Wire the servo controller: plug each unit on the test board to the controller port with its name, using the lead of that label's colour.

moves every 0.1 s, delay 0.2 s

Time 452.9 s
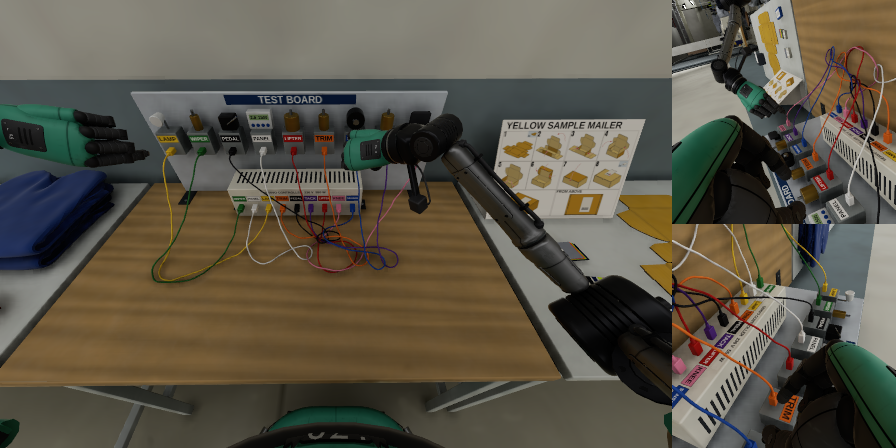C547 R514577372504560580400507500012t515528624i516566625m506543574r490541566l479539559e588578280 L411556345526550583406493534012t516472624i515435626m506457574r490460566l479461559e372530233 E500543

R529491489501496500500
R541489485501494500500t500498500i500501500
R548487483502493500500
R551486482502493500500
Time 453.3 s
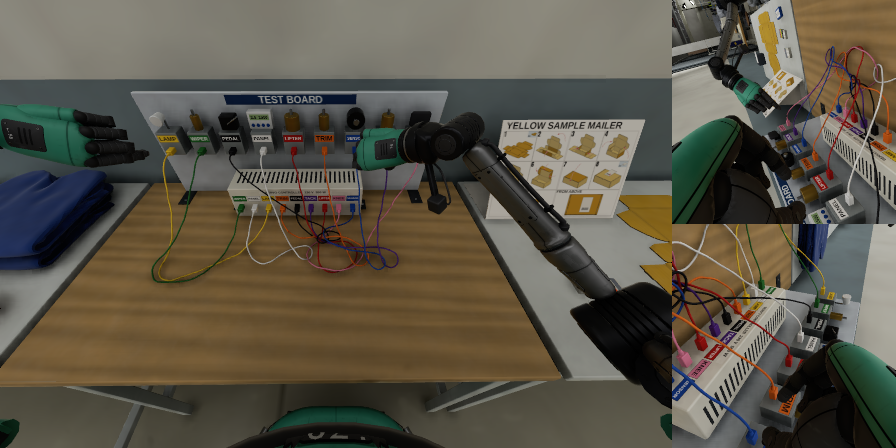C547 R522575369501559581400507496014t515526625i515568626m506543574r490541566l478539560e593577277 L411556345526550583406493534012t516472624i515435626m506457574r490460566l479461559e373530233 E500543

R550485482502493501500
R550486483502493501500e529488469
R551486483502493500500
R551486482502493500500
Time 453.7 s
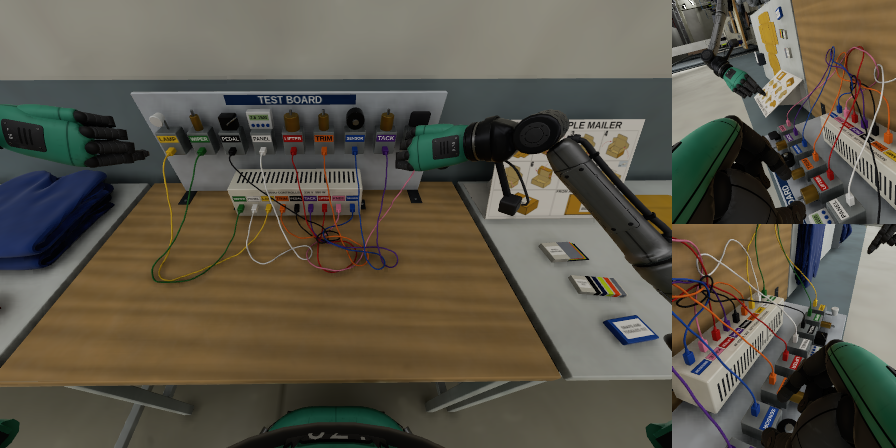C547 R543569362492556582401506486015t515526625i515568625m506543574r490541566l478539560e609571265 L410556345526550583406493534012t516472624i515435626m506457574r490460566l479461559e372530233 E500543

R551484482502493500500
R551485482502493500500
R551485483502493501500
R549486483502494501500
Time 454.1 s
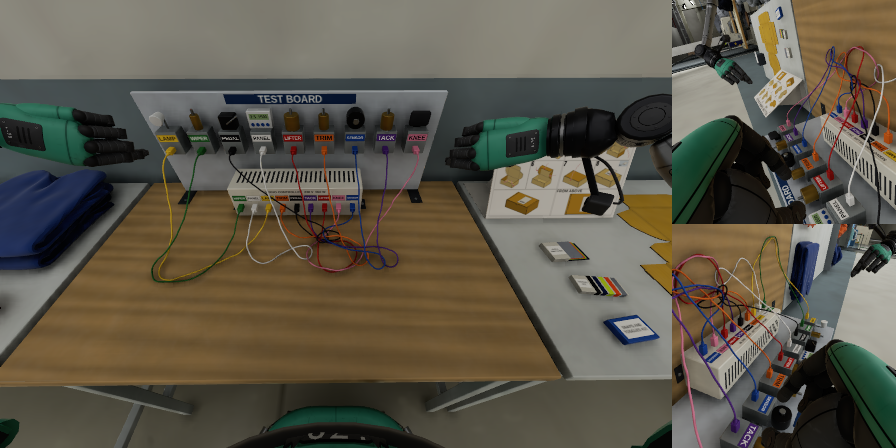C547 R564562354483553583403507476015t515526625i515568625m506543574r490541566l478539560e619565252 L411555345526550583406493534012t516472624i515435626m506457574r490460566l479461559e372530233 E500543

R546487484502494500500
R538490487501495500500
R528492491501496500500
R515496495
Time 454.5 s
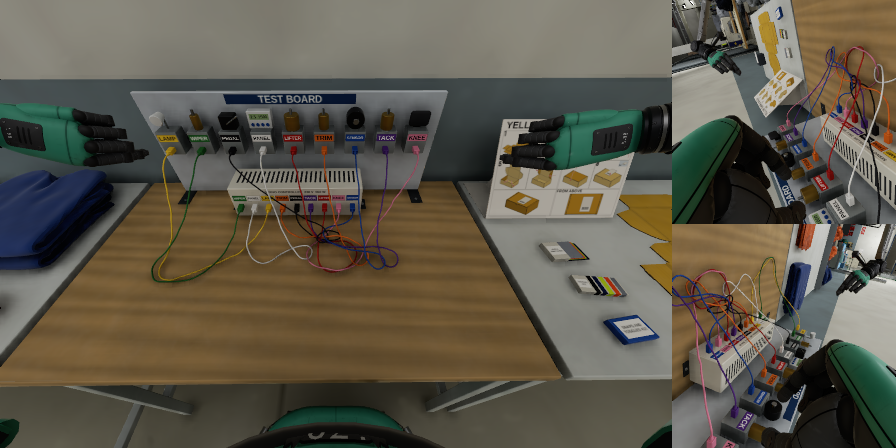C547 R584556347475550583406507467015t515526625i515568625m506543574r490541566l478539560e622563243 L410555345526550583406493534012t516472624i515435626m506457574r490460566l479461559e372530233 E500543

R505498498
hold
hold
hold
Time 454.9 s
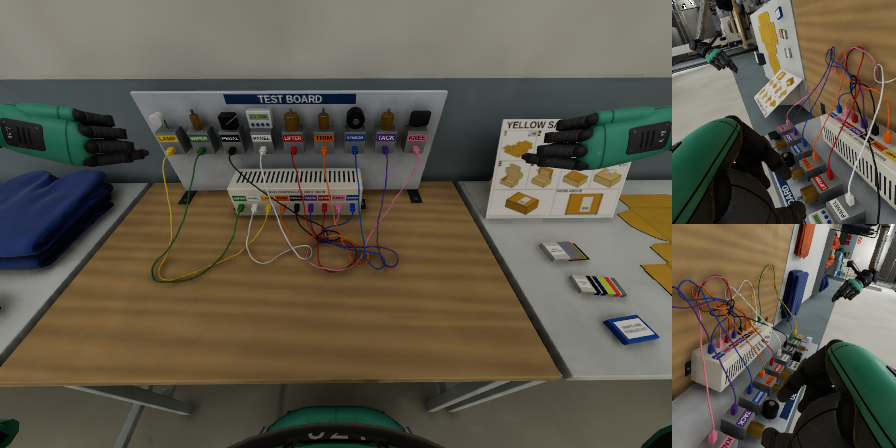C547 R589555345473550582407507465015t515526625i515568625m506543574r490541566l478539560e622563243 L411555345526550583406493534012t516472624i515435626m506457574r490460566l479461559e372530233 E500543

hold
hold
R500500500
hold
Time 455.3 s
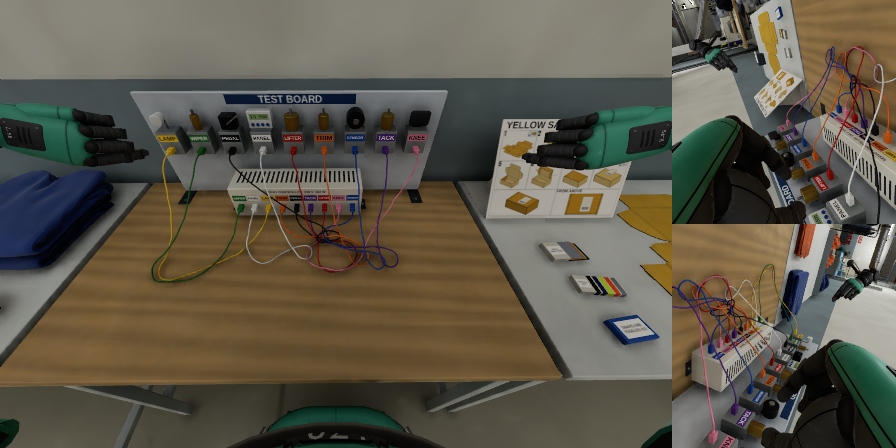C547 R589555345473550582407507465015t515526625i515568625m506543574r490541566l478539560e622563243 L411555345526550583406493534012t516472624i515435626m506457574r490460566l479461559e372530233 E500543

hold
hold
hold
hold
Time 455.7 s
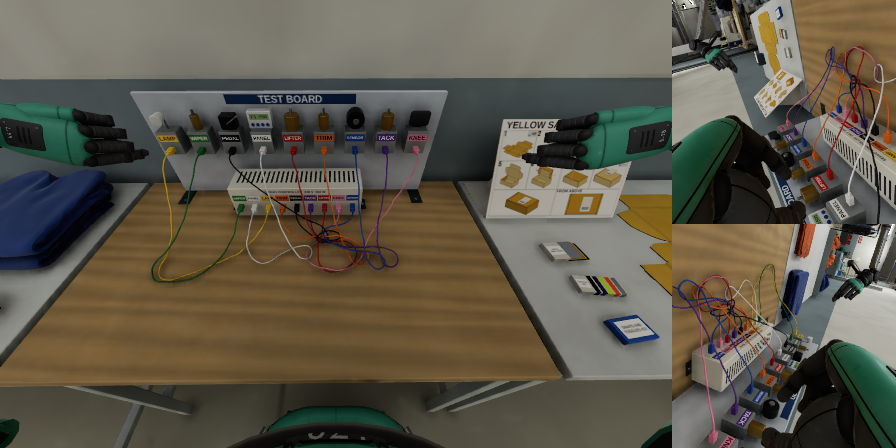C547 R589555345473550582407507465015t515526625i515568625m506543574r490541566l478539560e622563243 L411555345526550583406493534012t516472624i515435626m506457574r490460566l479461559e372530233 E500543

done
